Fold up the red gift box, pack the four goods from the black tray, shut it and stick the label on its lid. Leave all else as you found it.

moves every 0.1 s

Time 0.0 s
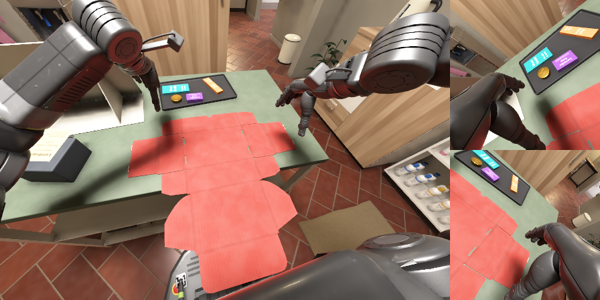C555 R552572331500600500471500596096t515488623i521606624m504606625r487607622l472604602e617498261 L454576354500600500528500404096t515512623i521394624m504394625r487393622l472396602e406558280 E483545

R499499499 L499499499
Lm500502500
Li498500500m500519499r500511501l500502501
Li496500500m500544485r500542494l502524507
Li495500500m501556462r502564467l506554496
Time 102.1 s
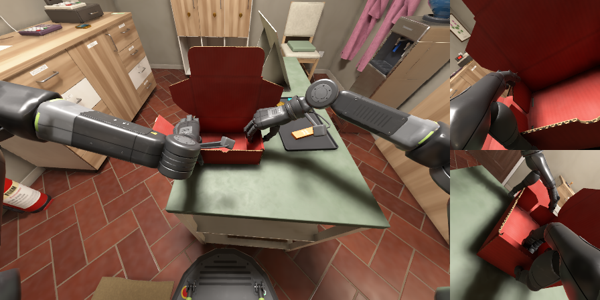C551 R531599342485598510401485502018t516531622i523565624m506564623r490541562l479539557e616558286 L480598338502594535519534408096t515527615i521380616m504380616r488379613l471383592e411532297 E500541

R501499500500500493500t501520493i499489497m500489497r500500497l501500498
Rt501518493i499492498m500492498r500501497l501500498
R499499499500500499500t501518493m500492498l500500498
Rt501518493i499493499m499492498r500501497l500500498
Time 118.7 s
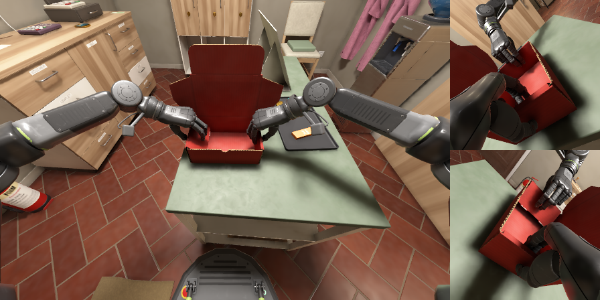C551 R531600342489599510401488502005t515534623i523553625m506553625r490543556l478541551e616556286 L476598343527596508404527502036t515477624i524426625m506427625r490459563l479460558e389557285 E500541

L498501499500500512500t500496499i500504499m500506499
L498501499500500511500t500497499r500500499
L497500499500500510500t500497500m500504500
L497500499500500507500t500497500i500502500
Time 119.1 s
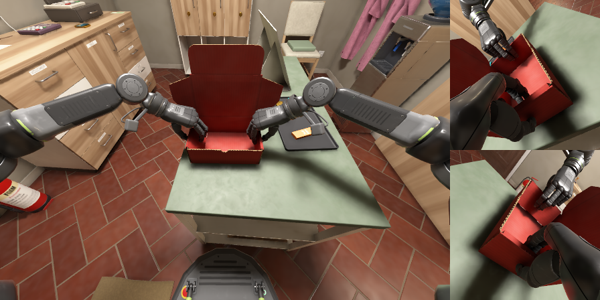C551 R531600342489599510401488502005t515534623i524553625m506553625r490543556l478541551e616556286 L475599343512599508401512502029t516473623i524428625m506430625r490459562l478460557e392553287 E500541

L498500500500500504500m500504499
Lt500498500i500503500
Lt500498500m500505499
L498501499500499499500t500498500i500503500r500500501
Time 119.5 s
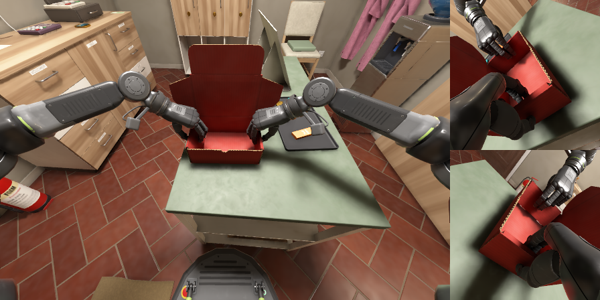C551 R531600342489599510401488502005t515534623i524553625m506553625r490543556l478541551e616556286 L475599343509599508400509502026t516470623i524430625m507430625r490459562l478460557e392551288 E500541

L498504499500499498500t500498500m500505499
L498505500i500503500
Lt500497500i499503500m499505499e499500499
Lt500496499i499504500m499506499r500500501l501500499
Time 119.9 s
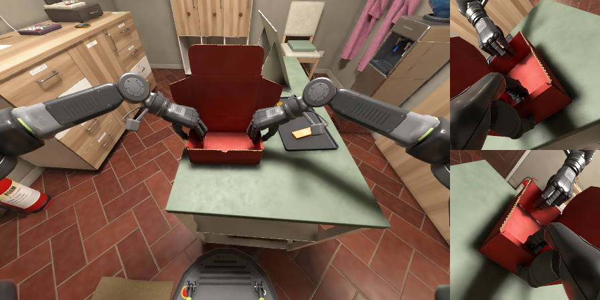C551 R531600342489599510401488502005t515534623i524553625m506553625r490543556l478541551e616556286 L475599343511599509401511502023t516470624i524431625m507432625r490459561l478460557e392552287 E500541

R500499500500500500500 L500499500500500500500t500494498i499504499
Lt500492498i500505499m500507498r499500500
Lt500491498i500505499r500500499l500500499
Lt500490497m500506498
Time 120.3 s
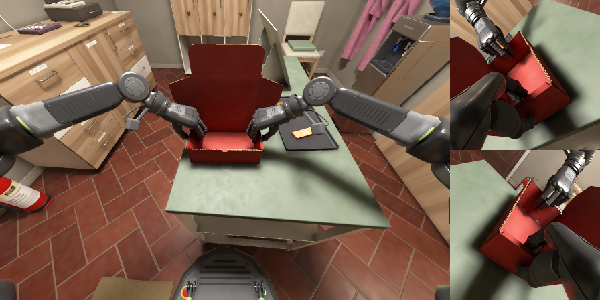C551 R531599342489599510401488502005t515534623i524553625m506553625r490543556l478541551e616556286 L475599343510599509401510502018t516468623i523435625m506436625r490459561l479460556e392551287 E500541

Lt500488496i500504499m500506498l500499499
Lt501487496i500504499m500506498r500500499l500499499
Lt501487496i499504499m500506498
Lt501486495i499504499m500506498r500500499l500500499
